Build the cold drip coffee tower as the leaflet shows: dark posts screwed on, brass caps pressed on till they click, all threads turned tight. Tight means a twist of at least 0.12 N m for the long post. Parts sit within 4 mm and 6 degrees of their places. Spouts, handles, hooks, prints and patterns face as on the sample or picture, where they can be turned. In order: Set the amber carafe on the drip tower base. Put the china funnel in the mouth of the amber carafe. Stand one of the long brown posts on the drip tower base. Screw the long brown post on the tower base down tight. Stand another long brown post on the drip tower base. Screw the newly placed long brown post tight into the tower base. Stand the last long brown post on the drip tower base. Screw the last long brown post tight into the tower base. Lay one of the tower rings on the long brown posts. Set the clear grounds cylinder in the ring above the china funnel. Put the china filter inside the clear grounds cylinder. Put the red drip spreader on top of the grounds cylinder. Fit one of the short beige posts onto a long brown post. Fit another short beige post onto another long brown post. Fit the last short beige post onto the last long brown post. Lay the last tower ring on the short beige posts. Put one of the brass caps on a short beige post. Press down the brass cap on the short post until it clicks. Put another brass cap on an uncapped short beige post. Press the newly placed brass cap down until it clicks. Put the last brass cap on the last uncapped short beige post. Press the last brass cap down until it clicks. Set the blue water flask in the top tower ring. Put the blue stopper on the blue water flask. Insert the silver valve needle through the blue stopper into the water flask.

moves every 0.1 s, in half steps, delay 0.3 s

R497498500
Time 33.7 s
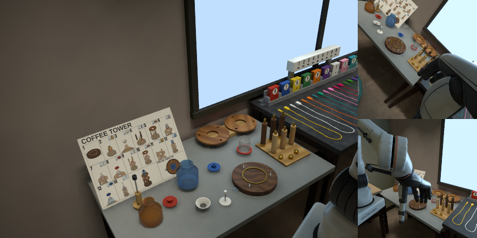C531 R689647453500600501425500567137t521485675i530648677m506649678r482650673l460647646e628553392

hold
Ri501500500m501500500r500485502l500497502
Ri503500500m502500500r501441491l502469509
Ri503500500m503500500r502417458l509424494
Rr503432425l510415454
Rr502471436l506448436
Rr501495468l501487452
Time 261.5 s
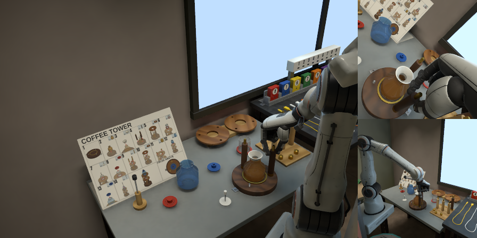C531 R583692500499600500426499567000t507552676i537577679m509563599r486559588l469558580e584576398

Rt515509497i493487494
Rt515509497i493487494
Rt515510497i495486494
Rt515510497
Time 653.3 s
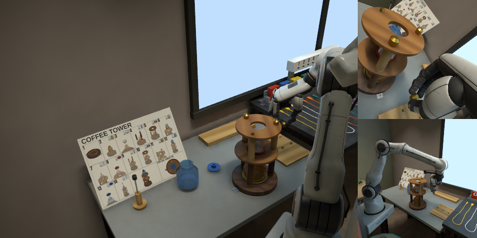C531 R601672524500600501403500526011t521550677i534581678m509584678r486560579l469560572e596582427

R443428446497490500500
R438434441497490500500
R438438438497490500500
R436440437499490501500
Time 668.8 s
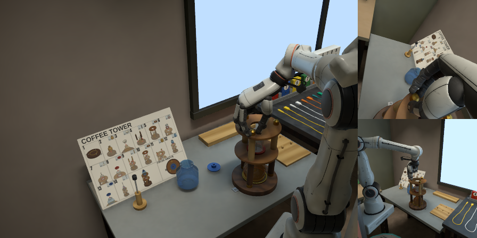C531 R558654483500600500400500504017t521546677i534584678m509586678r486561579l469560572e583576385

Rr500499505l500498505
Rt501501500r500496507l501497508
R500496500r500498508
R500486500r500499506l501499505
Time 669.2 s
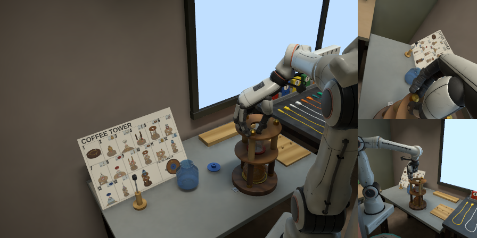C531 R558654483500600500400500504019t521546676i534585678m509586678r486560581l469558574e583576385

R500474500r500500503
R500472506r500500502
R500478508r500500502l500500502
Rr500500503
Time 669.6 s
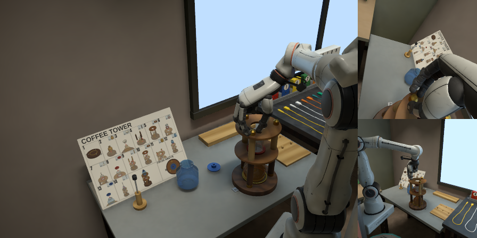C531 R558652483500600500400500504019t521546676i534586678m509586678r486557590l470556582e583576385

R500496503
hold
Rl501499501
Rt500502500i500495499m500497500
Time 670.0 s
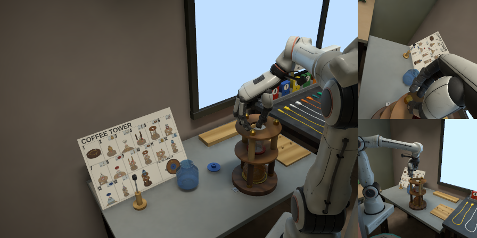C531 R558649484500600500400500504019t521546676i534586678m509586678r486557593l469556584e583576386

Rt500504500i500494499m500496500
Ri500494500m500496500
Rt500504500i500496500m500496500
Rt500503500i500496500m500496500
Rt500503500i500495500m500495500
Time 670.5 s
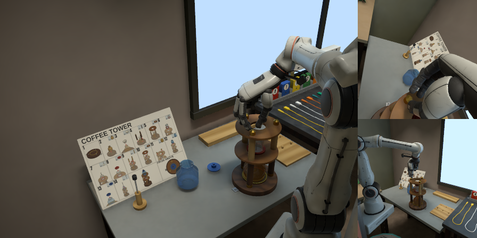C531 R558648484500600500400500504013t521548676i534582678m509583678r486557594l470555585e583576386

Rt500504500i500495500m500495500
Rm500495500
R500502500t500504500
Rt500504500
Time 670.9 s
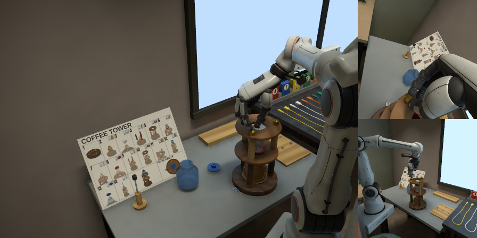C531 R558648484500600500400500504004t522553676i534577678m509578678r486557594l470555585e583576386

R501504499t500504500
R501504499t500502499i499498499m500498499l500500499
R500506500t500506498i499496499m500496499r500501497l500501497
R500508500t501509496i498495498m500495497r500500496l501501496
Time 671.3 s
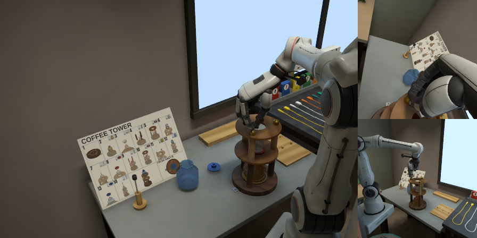C531 R558649484500600500400500504000t522557676i534573678m509573678r486557594l470555585e583576386

R501510499t500502500i500498500m500499500r500500496l501501496
R501510499t500502500i500498500m500499500r500500496l501501496
R503514500t500504499i499497499m500498499r500501496
R503516500i499497499l500501498
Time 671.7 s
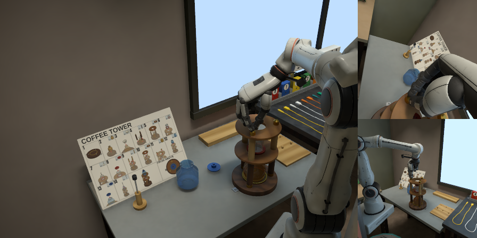C531 R558650484500600500400500504000t522559676i533572678m509572677r486557591l470556582e583576386

R504520501r499501498
R506524500
R506528500
R506532500
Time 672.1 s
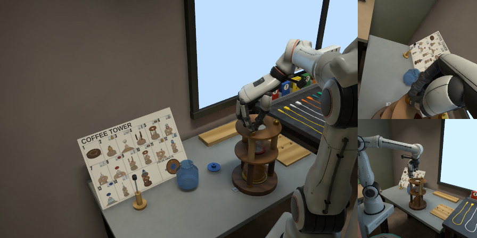C531 R558651484499600500400499504000t521558676i533572678m509572677r486558586l470557578e583576386

R507536501
R500500503500500500500
R501500501500500497500
Rt501505498i499498499
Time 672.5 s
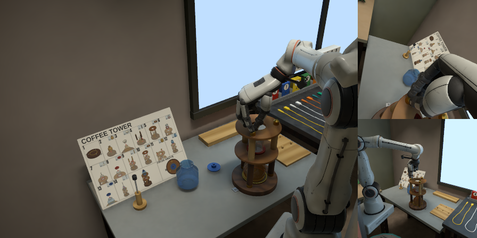C531 R557651484498600500400498504000t521558676i533571678m509572677r486558586l470558577e583576386

hold
R500502500i499497499
hold
hold
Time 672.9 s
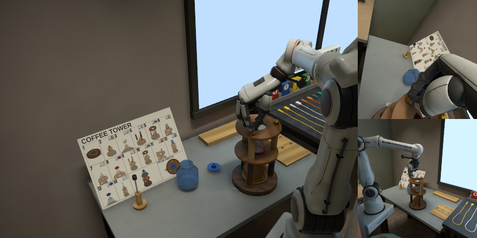C531 R558651484499600500400499504000t521558676i533572678m509572677r486558585l470558577e583576386

R500488500t501500500i500502500m500503500r500500501l501499501
R499464501t500484502i501514502m501519502r500500503l501499503
R479450504500502500500t500467502i503531501m502536503r500499506l501498504
R448450510499506499500t500465500i501535500m499527500r500499507l501498504
R422468516500512497500t500478499i499524499m499521499r500500503l500499504
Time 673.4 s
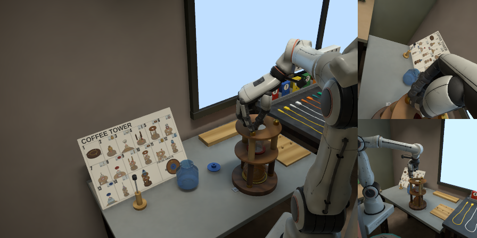C531 R558650484499600500400499504000t521558676i533572678m509572677r486558586l470557578e583576386

R411490519501516499500t500492499i498512499r500500502
R407514517501520501500
R407532517503520503500r500500501
R411548516503520503500
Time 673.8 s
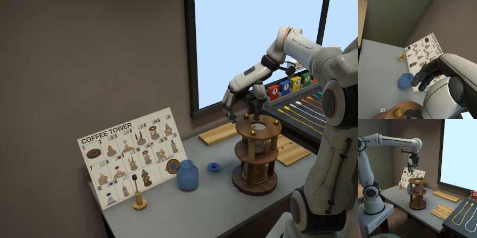C531 R548640486501600499400501509064t521523677i534608679m509607678r486557593l470555583e584576386

R417558516504520504500
R424562514504520504500
R425566513504520504500
R428570513504520504500
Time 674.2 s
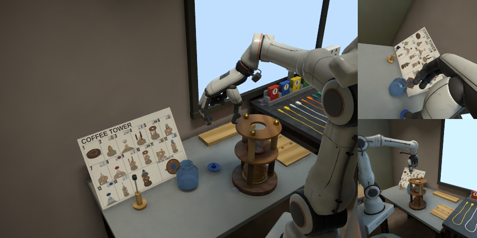C531 R528647490502600499403502523070t521521677i533612678m509613678r486557594l470555584e586576389

R432574512503520503500
R436578510503520503500
R439582510503520503500
R451584507503516503500
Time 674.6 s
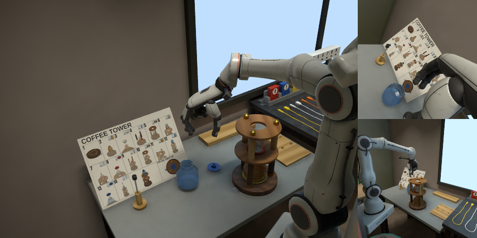C531 R511661494501600499407502538070t521521677i533612678m509613678r486557594l470555584e584576395

R467580504504512504500
R483572500
R494558500
R500538500
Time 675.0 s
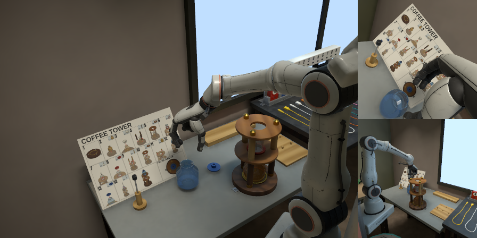C531 R498678496501600498413502550070t521521677i533612678m509613678r486557594l470555584e579576403

hold
R504502499
hold
hold
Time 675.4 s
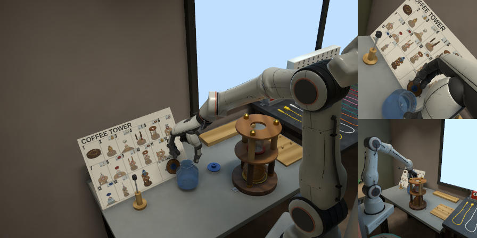C531 R495691497500600500415500552070t521521677i533612678m509613678r486557594l470555584e576577408

R500498500
R500502500
R500518497
R500534494
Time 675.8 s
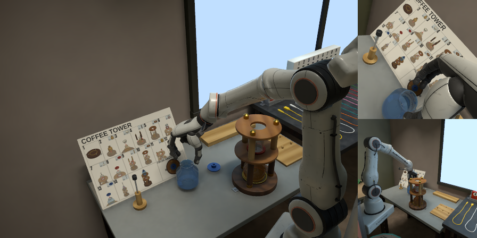C531 R495691497500600500415500552070t521521677i533612678m509613678r486557594l470555584e576577408

R501540496
R503534497500502500500
R501518499
R501504499
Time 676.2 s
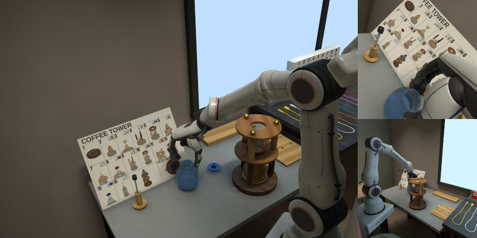C531 R495696496500600500415500553070t521521677i533612678m509613678r486557594l470555584e575577410

hold
hold
hold
Rt500501500i500499500m500499500
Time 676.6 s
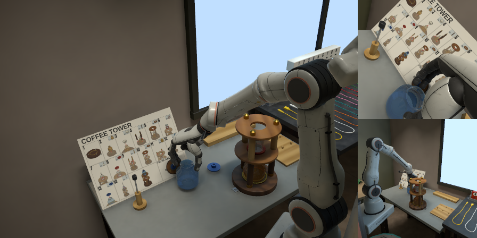C531 R495700496500600500415500553070t521521677i533612678m509613678r486557594l470555584e573578412

Rt500505500i500495500m500494500
Rt500505500
Rt500505500i500495500m500494500
Rt500504500i500495500m500494500
Rt500504500i500495500m500494500
Rt500504500i500495500m500494500
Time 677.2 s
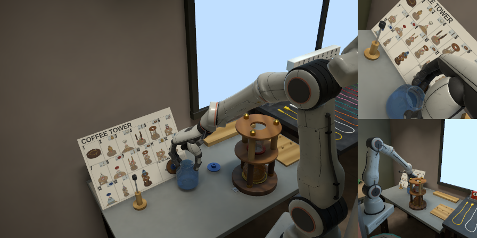C531 R495700496500600500415500553061t521525677i533608678m509607678r486557594l470555584e574578412

Rt500499500i500495500m500500499
Rt500499500i500495500
Rt500502499i500499499m500498499
Rt500509498i500498499m500494499r500500498l500500499
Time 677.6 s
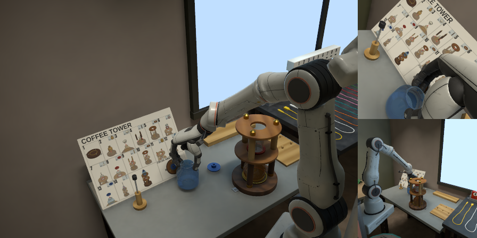C531 R495700496500600500415500553052t522528677i533602678m509602679r486557594l470555584e574578412

Rt501515498i500496499m500492499r500500496l501501496
Rt501517497i499493499m499492498r500500496
Rr500500496l501501496
Rr500500496l501501497
Rm500492498r500501496l501501497
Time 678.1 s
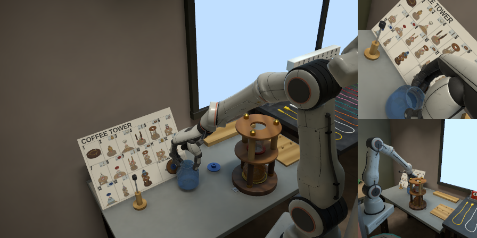C531 R495700496500600500415500553050t522529676i534600678m509600678r486557592l470556583e574578412

Rt501515498r500501496l500501497
hold
R500484500r499501496l500501497
R500458500
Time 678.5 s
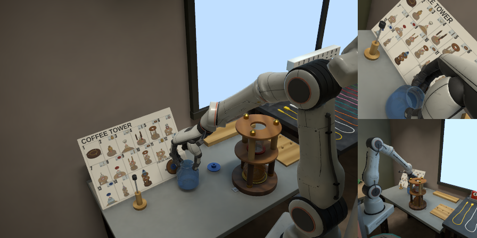C531 R495700496500600500415500553049t522530676i533600678m508600678r486557586l470557578e574578412

R504430501500504500500m500491497r500501497l500501497
R511412506500512500500r500502498l500501498
R514404508500520500500
R516406510501528499500
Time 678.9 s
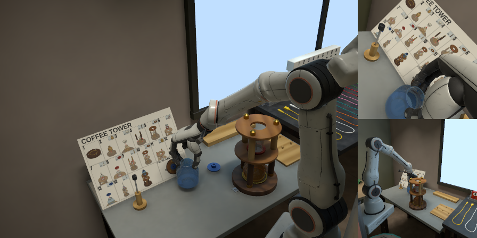C531 R495696496500600500415500553049t522530677i533600678m509601678r486558582l470558574e575577410

R516406510500536497500r499502499
R518408510499538499500
R518410510501536499500
R518410510501536499500
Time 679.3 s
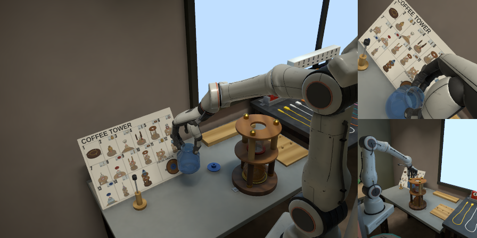C531 R498677497499600500424499565049t522530677i533600678m509600678r486560580l469559572e581576400

R518410510501536499500
R521412510500536497500
R523412508500536497500
R525412506501536499500
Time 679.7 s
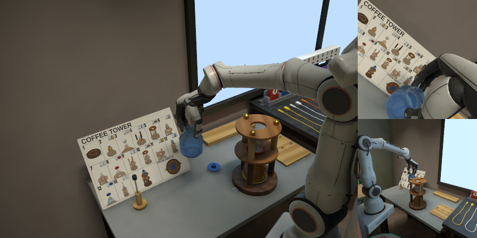C531 R501658499499600500445499583049t522530677i533600678m509600678r485561580l469559572e586576393

R528414503501536499500
R531414503499536499500
R535418501499536499500
R540418500500538497500
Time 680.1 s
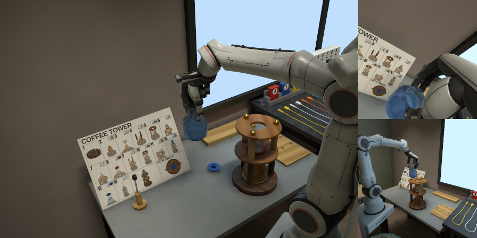C531 R506640501499600500469499595049t522530677i533600678m509600678r485561580l469559572e588576391

R544422498500536497500
R549424498499536499500
R554432497499536499500
R559436497497536497500
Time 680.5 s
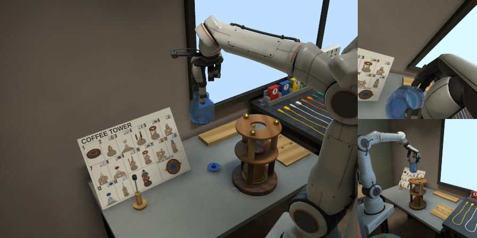C531 R514622501499600501497499600049t522530677i533600678m509600678r485561580l469559572e588576391

R568444497499536496500
R575456495499536496500
R582468494499536499500
R586480495499536499500
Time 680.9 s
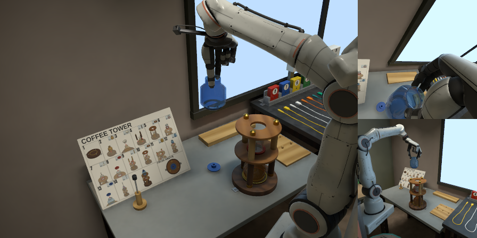C531 R526607500499600501524500597049t522530677i533600678m509600678r485561580l469559572e587576392

R586496495497536497500
R585510497499536496500
R579530497499536496500
R572552495499534496500
